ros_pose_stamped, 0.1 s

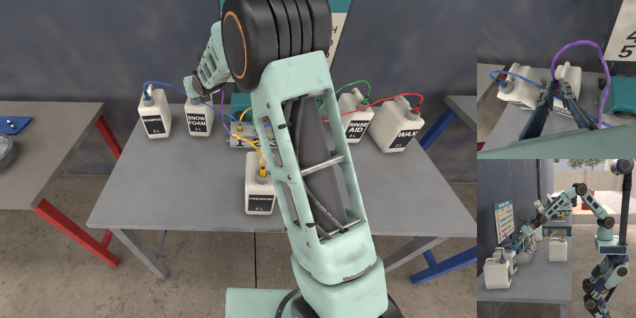R 726 320 999, 74 34 -58, 42 -91 1, 14. Base. Camera -2 137 1450, 66 2 -75, 3 -100 0
pose: {position: {x: 0.7265, y: 0.3200, z: 0.9990}, orientation: {x: -0.867, y: -0.194, z: -0.449, w: 0.093}}
gripper: {position: 0.0136}
base: {forward: 0.0000, left: 0.0000, turn_left: 0.000}

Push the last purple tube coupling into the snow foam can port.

pose: {position: {x: 0.7260, y: 0.3199, z: 0.9886}, orientation: {x: -0.868, y: -0.194, z: -0.448, w: 0.093}}
gripper: {position: 0.0000}
